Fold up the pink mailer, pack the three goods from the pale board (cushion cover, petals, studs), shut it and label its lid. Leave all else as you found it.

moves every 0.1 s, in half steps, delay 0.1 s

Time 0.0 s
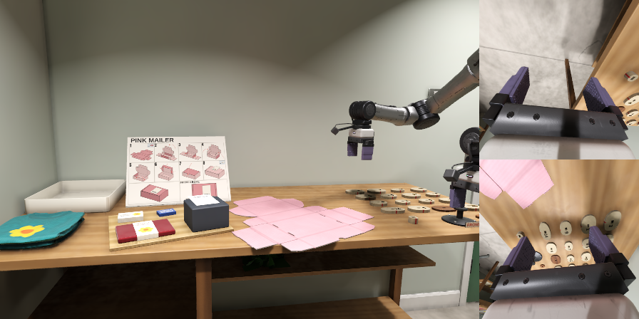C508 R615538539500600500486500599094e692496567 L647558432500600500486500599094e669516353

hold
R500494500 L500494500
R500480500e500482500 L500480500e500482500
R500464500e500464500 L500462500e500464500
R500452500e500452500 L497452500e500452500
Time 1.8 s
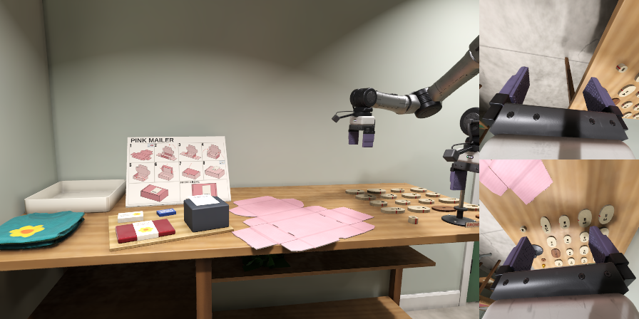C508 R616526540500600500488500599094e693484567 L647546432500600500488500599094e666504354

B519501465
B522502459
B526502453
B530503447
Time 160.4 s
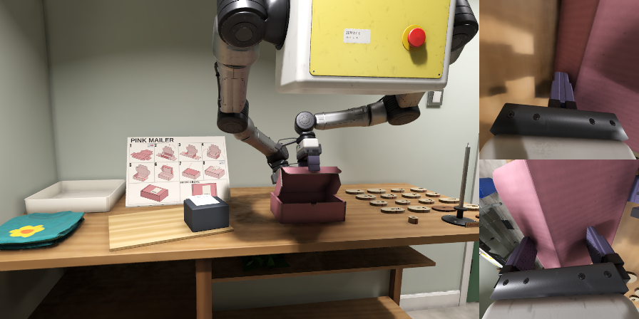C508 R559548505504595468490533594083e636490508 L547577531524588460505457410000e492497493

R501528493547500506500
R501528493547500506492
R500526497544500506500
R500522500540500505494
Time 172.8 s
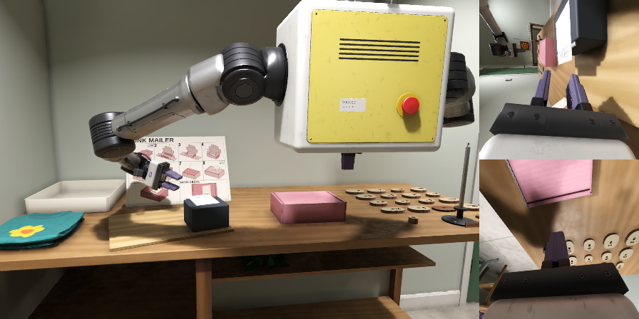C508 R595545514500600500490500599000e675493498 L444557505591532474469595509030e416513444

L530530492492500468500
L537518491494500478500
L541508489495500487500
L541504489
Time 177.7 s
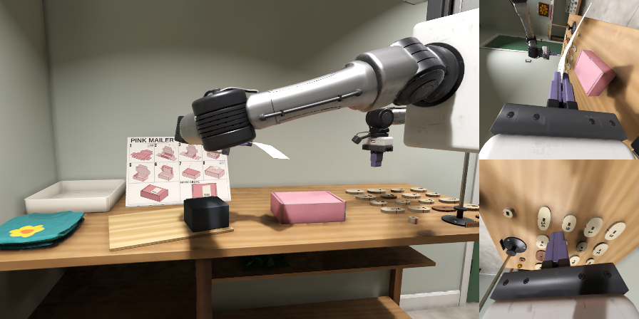C508 R630545532500600500450500587000e709493550 L508517468597519514482598497000e492499385

B490478519
B494487511
hold
hold
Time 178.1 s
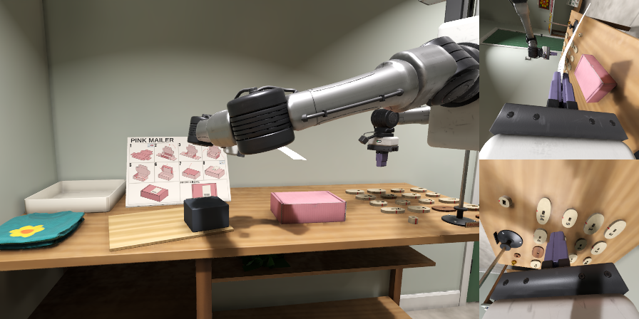C508 R635545533500600500445500583000e712493555 L516517461596518520482598496000e505499378

hold
hold
hold
hold
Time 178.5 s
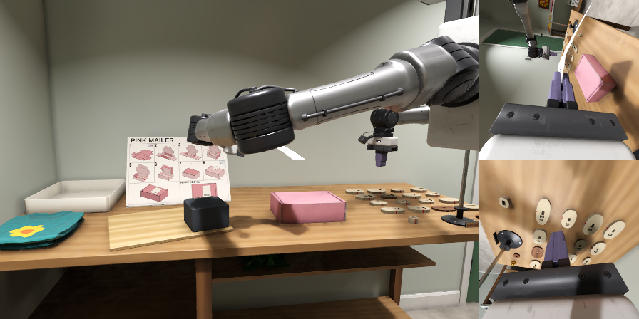C508 R634545533500600500445500583000e712493555 L516517461596519520482598496000e505499378

hold
hold
hold
L502500504
L504500510500498500500
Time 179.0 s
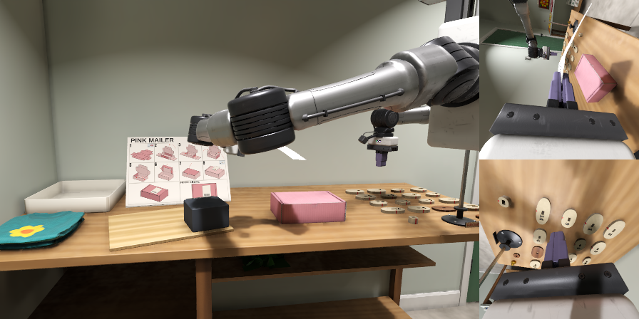C508 R634545533500600500445500583000e712493555 L516517461596519520482598496000e505499378

L509500517500496500500
L512500525500494500500
L518500534500494500500
L521498542500492500500e496498516
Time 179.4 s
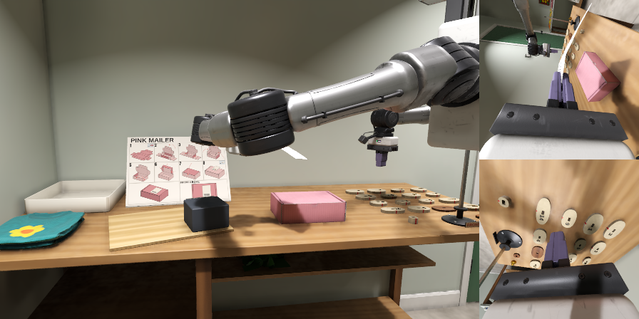C508 R634545533500600500445500583000e712493555 L518517465596519523482598496000e505500379

L525498549500490500500e495496520
L528496555499488501500e495498523
L534496560499488501500e495502528
L538494567501486501500e495500531
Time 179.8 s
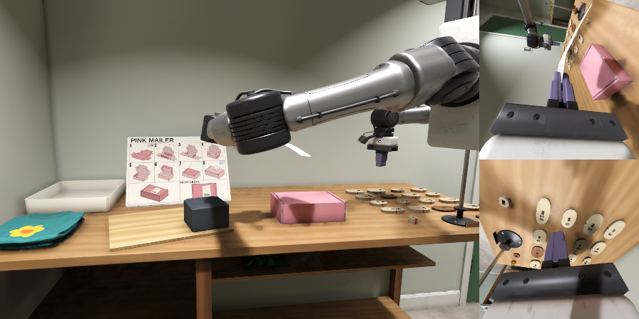C508 R634545533500600500445500583000e712492555 L524516476594519529482598494000e504500384

L541492573501486501500e495500534
L546490577499484501500e495498537
L550490581499482501500e494496544
L556486584500482500500e494490547
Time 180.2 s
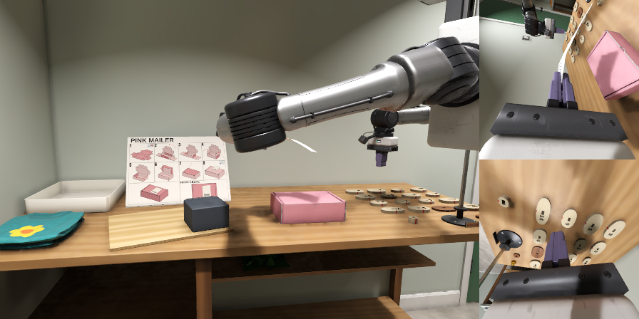C508 R634545533500600500445500583000e712493555 L531515489591520537482598492000e503500391

L560486585500482500500e494486552
L563486585499480501500e496482557
L566488585499478501500e496476560
L567490583500478503500e497472564
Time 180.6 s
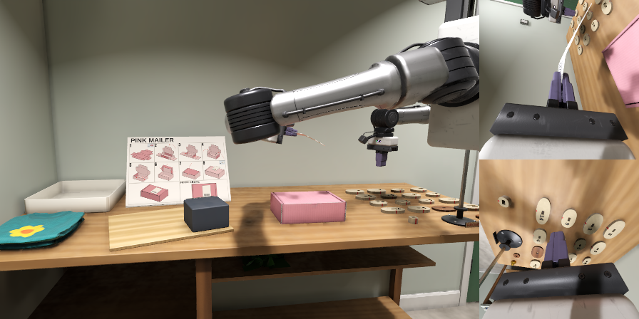C508 R634545533500600500445500583000e712492555 L545512508584521550482598489000e502498402

L571492579500478503500e500470566
L572494575500478500500e503466569
L572498569500476500500e506464569
L571502562499476501500e509460569
